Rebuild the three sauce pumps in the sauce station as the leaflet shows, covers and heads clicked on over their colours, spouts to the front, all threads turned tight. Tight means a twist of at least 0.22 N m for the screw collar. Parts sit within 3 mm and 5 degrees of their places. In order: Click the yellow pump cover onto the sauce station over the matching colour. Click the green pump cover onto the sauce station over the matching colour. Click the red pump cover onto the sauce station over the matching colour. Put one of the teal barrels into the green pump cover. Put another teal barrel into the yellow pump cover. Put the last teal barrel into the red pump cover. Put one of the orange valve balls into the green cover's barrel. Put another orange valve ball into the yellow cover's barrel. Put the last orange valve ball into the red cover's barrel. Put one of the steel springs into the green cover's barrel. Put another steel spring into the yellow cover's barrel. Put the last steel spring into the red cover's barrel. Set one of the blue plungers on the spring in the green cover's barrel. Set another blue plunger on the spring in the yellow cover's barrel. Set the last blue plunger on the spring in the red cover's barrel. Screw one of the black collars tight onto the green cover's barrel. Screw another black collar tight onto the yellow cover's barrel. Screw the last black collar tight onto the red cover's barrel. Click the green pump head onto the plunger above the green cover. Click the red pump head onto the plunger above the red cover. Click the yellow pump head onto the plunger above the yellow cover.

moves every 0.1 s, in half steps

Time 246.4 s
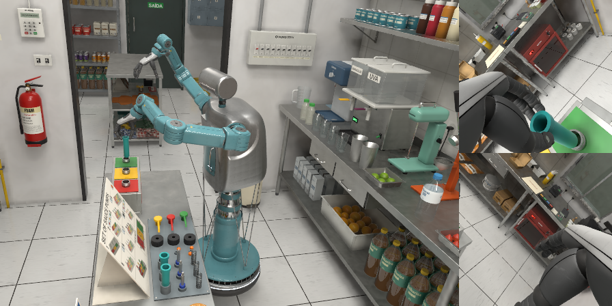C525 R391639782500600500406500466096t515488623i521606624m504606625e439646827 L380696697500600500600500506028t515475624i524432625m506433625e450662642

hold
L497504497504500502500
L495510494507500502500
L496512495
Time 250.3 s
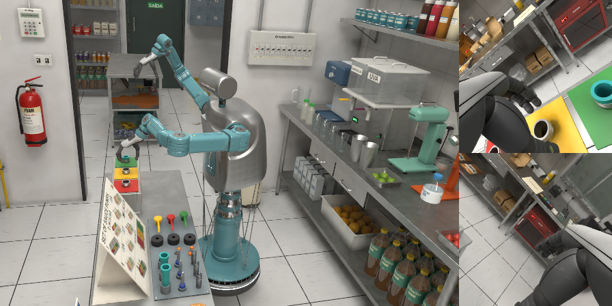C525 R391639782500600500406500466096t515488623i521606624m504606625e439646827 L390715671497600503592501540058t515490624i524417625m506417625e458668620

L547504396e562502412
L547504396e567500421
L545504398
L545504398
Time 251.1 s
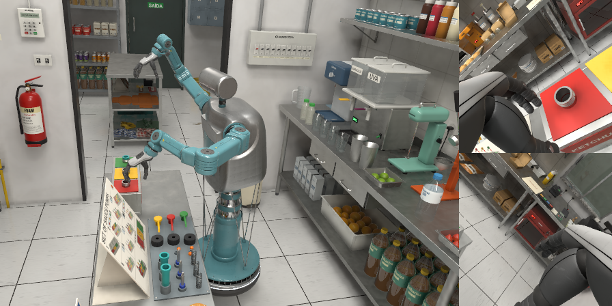C525 R391638782500600500406500466096t515488623i521606624m504606625e439646828 L410717627498600502592501540058t515490624i524417625m506417625e491670589

L547504396e590502467
L547504396499500498500e588504474
L545502398
L545502398
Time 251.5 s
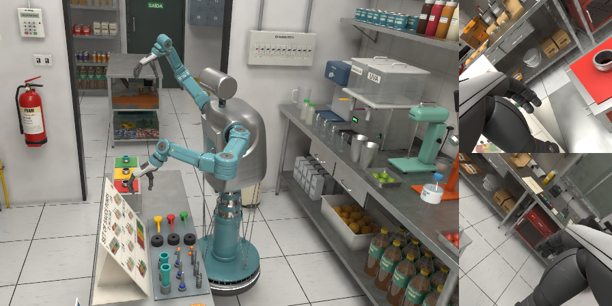C525 R391639782500600500406500466096t515488623i521606624m504606625e439646827 L420718605499600501592501540058t515490624i524417625m506417625e510671583

L545504398
L545504398
L547504396
L546504395
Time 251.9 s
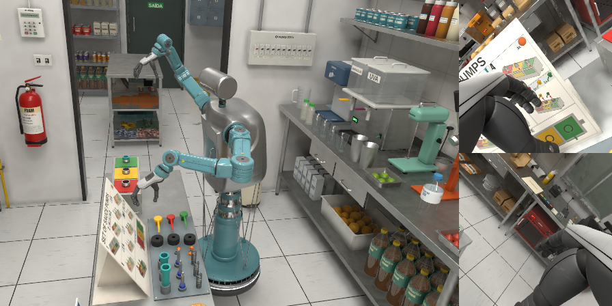C525 R391638782500600500406500466096t515488623i521606624m504606625e439646827 L430718582499600501592501540058t515490624i524417625m506417625e525672582

L545504398499500498500
L545504398
L545504398
L545504398
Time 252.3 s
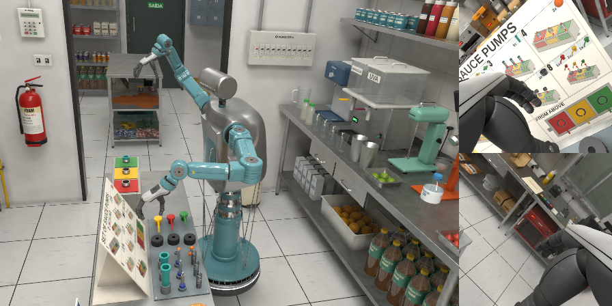C525 R391639782500600500406500466096t515488623i521606624m504606625e439646827 L439719560499600501592500540058t515490624i524417625m506417625e533672583

L547504396
L547504396497498500500
L545506398
L544510399e481494495
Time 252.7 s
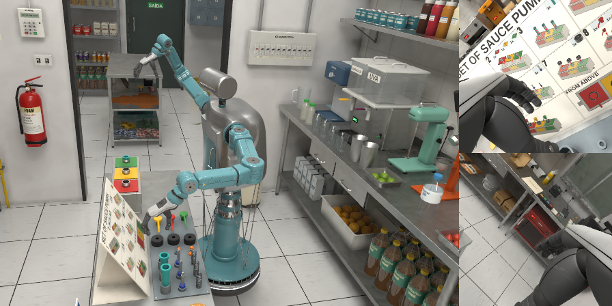C525 R391638782500600500406500466096t515488623i521606624m504606625e439646827 L449720538499600501591500541058t515490624i524417625m506417625e534673583

L542512406e472496497
L536512418
L527520441
L515520464
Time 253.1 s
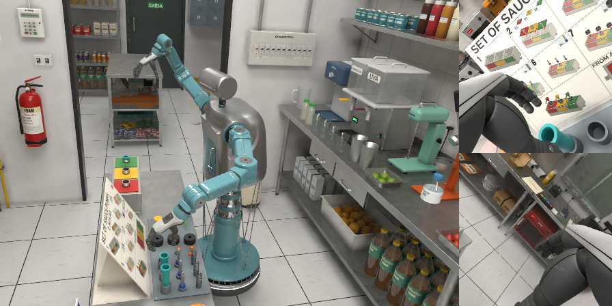C525 R391639782500600500406500466096t515488623i521606624m504606625e439646827 L457723521499600501592500540058t515490624i524417625m506417625e527673582

L507514484
hold
L502502499499500498500
hold
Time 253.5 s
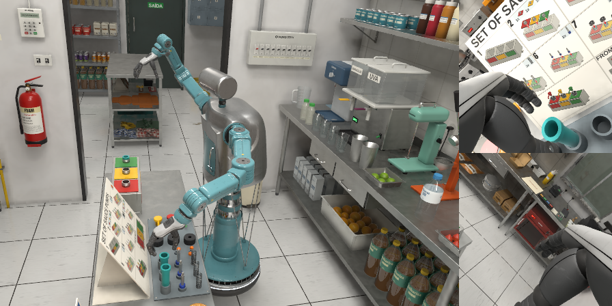C525 R391638782500600500406500466096t515488623i521606624m504606625e439646827 L457725519500600500592500540058t515490624i524417625m506417625e525673582

L500502500t500496500i500503500m501503500
L501514502t500494500i500505500m501505500
L501526502i500505500
L501530502t500495500i500505500m500505500
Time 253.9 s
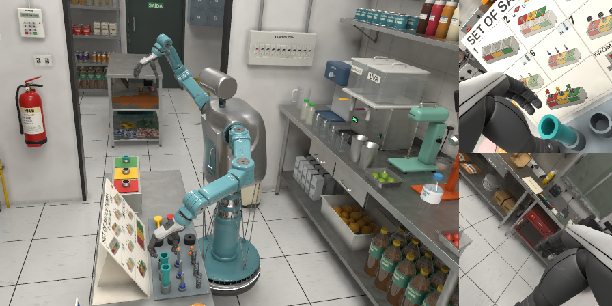C525 R391638782500600500406500466096t515488623i521606624m504606625e439646827 L458727519500600500592500540051t515486625i524420625m507420625e525674582

L500526500t500496500i500505500m500505500
L500518500t500496500i500505500m500505500
L500510500t500496500i500505500m500505500
L500504500t500496500i500505500m500505500
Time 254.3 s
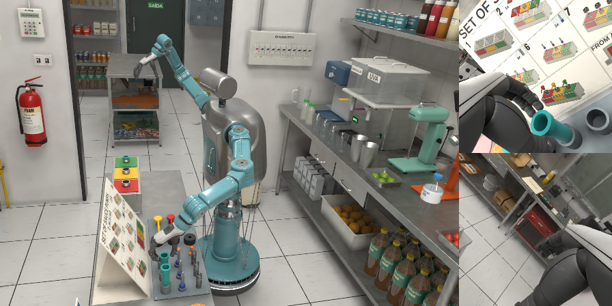C525 R391638782500600500406500466096t515488623i521606624m504606625e439646827 L458732519500600500592500540039t515481625i524427625m507426625e525676582

Lt500496500i500505500m500505500
Lt500496500i500505500m500505500
Lt500495500i500505500m500505500
Lt500500499i499500500m500505500
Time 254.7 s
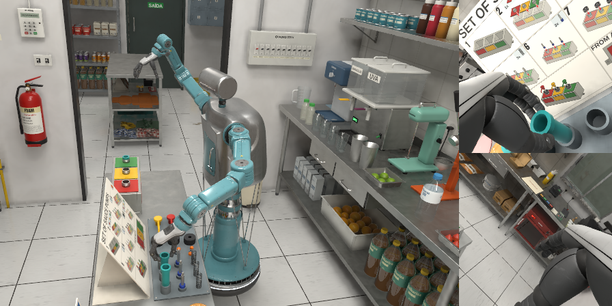C525 R391638782500600500406500466096t515488623i521606624m504606625e439646827 L458732519500600500592500540031t515478625i524431626m507432625e525676582

L500498500t500496499i500502499m500501499
L500480500t501488497i499505498m499504498
L500458500t501481496i499508498m499506497
L500434500t501485497i499506499m500505498
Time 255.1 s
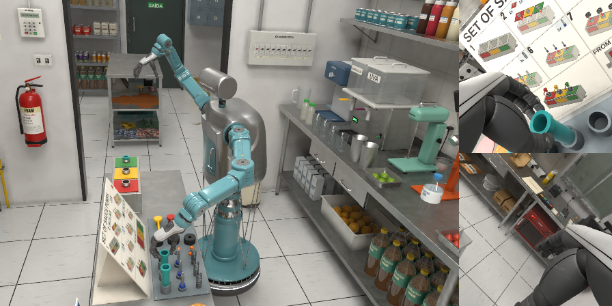C525 R391639782500600500406500466096t515488623i521606624m504606625e439646827 L458728519500600500592500540029t515476624i524432625m506433625e526674582

L497420505i499507499m500506498
L489424522500498500500
L480436542500496500500t501486497i499508498
L470448564500494500500t501485497m500507498
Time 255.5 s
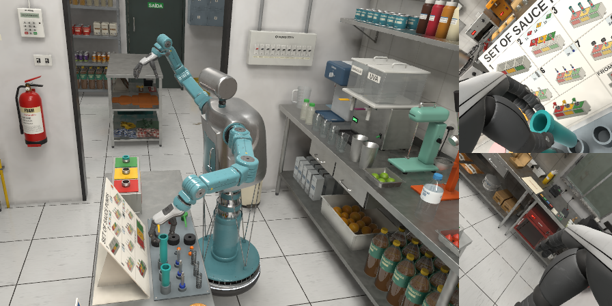C525 R391638782500600500406500466096t515488623i521606624m504606625e439646827 L456713524500600500591500542028t515476624i524432625m506432625e529671582

L459458583500494500500t501483496i499509498m500508498
L454468595500494500500t502481495i499510497m500509497
L452474599502494499500
L451482600503492500500
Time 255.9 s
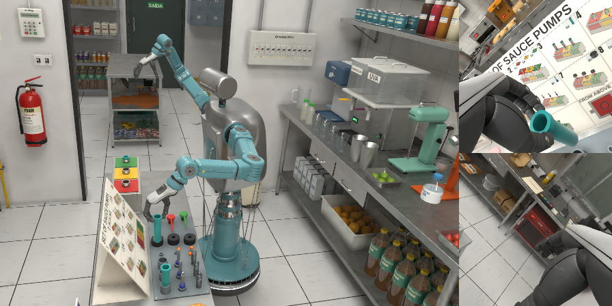C525 R391639782500600500406500466096t515488623i521606624m504606625e439646827 L448706540500600499589500545028t515475624i524432625m507433625e533670583

L449486602503494500500e486490496
L449490602500494500500
L449488602500494500500
L450490603503494500500
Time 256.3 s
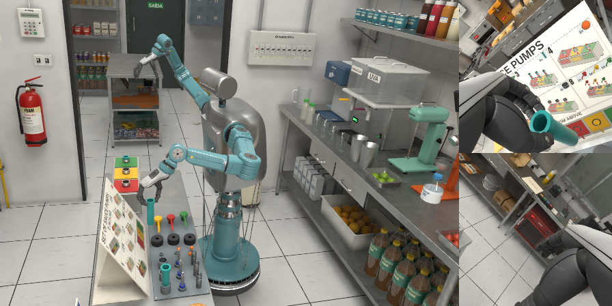C525 R391638782500600500406500466096t515488623i521606624m504606625e439646827 L436702565500600499586500550028t515476624i524433625m507433625e528668582

L451490600503494500500
L451492600502492499500
L450490603500492500500e431480505
L450490603500494500500e430476509
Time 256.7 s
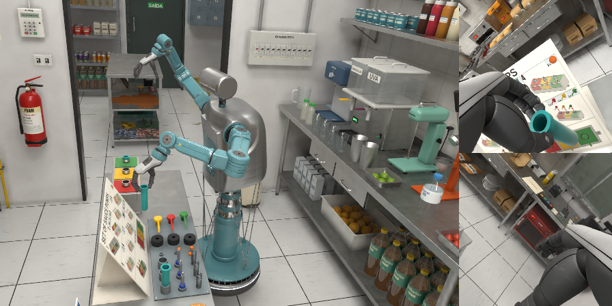C525 R391638782500600500406500466096t515488623i521606624m504606625e439646827 L427701584500600500584500555028t515476624i524433625m507433625e516666582

L451490600500494500500
L451490600502494499500
L449490602502494499500
L449490602500494500500e408478537
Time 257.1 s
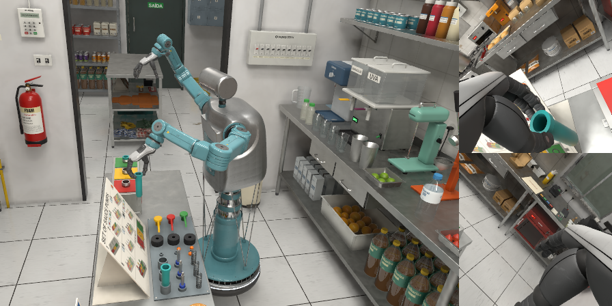C525 R391638782500600500406500466096t515488623i521606624m504606625e439646827 L416698606501600500581500558028t515476624i524433625m507433625e498662587

L449490602501494502500e414474543
L451490600501494502500
L452490602500494500500
L450490603500494500500
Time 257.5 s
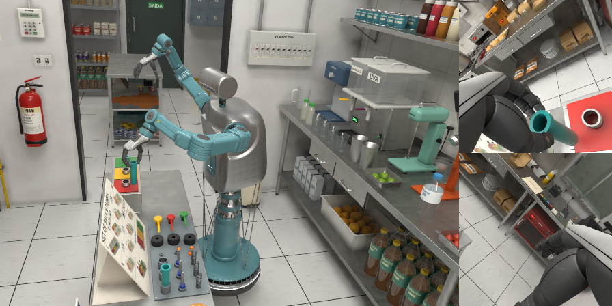C525 R391638782500600500406500466096t515488623i521606624m504606625e439646828 L404696630500600500578500563028t515476624i524433625m507433625e479657598

L449490602500494500500
L451492600498494501500e425484582
L451494600498494501500e432482590
L456498594500494500500
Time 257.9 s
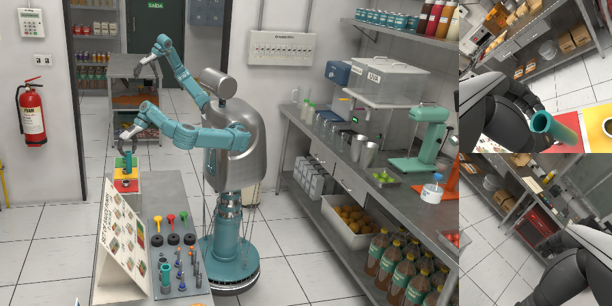C525 R391639782500600500406500466096t515488623i521606624m504606625e439646827 L394694652500600500575500566028t515476624i524433625m507433625e463654616

L461502584501494502500
L472510560
L482516535500498500500
L491512515
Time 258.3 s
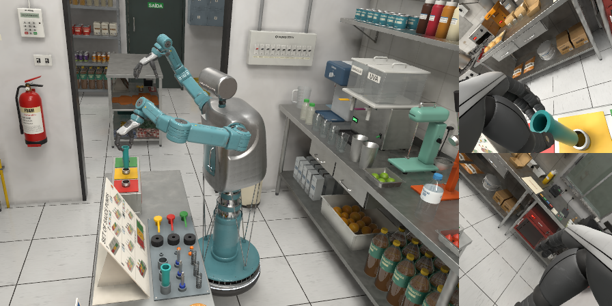C525 R391639782500600500406500466096t515488623i521606624m504606625e439646827 L387696666501600500573500569028t515476624i524433625m507433625e455655629

hold
L500500500500500503500
hold
hold
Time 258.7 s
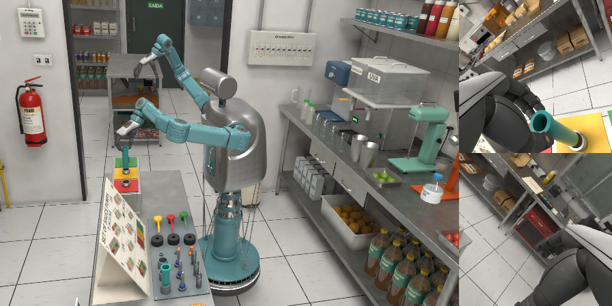C525 R391638782500600500406500466096t515488623i521606624m504606625e439646827 L387697666499600500572501569028t515476624i524433625m507433625e455655629

L500510500502500499500
L500518500t503481495i498509498
L500520500502508499500
L500516500502516499500
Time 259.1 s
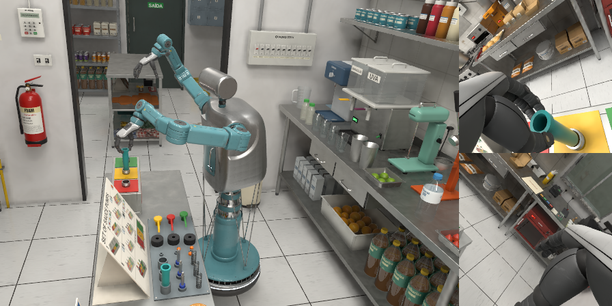C525 R391639782500600500406500466096t515488623i521606624m504606625e439646827 L387700666500600501574499567028t515475624i524432625m507433625e455657629

L500512500501526502500
L500510500501534502500
L500508500500538500500e516502469
L500506500500536500500
